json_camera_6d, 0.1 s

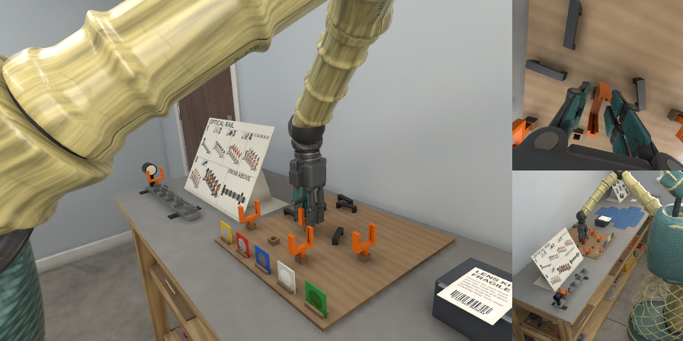R 138 116 828, 8 96 29, 56 20 -81, 36. Base. Camera 1284, -8 -95 -30
{"arm": {"position": [0.138, 0.116, 0.828], "rotation": [0.827, -0.220, 0.517, 0.556, 0.198, -0.807], "gripper": 0.036}, "base": [0.000, 0.000, 0.000]}

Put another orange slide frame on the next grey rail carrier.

{"arm": {"position": [0.138, 0.115, 0.828], "rotation": [0.827, -0.221, 0.516, 0.556, 0.199, -0.807], "gripper": 0.000}, "base": [0.000, 0.000, 0.000]}
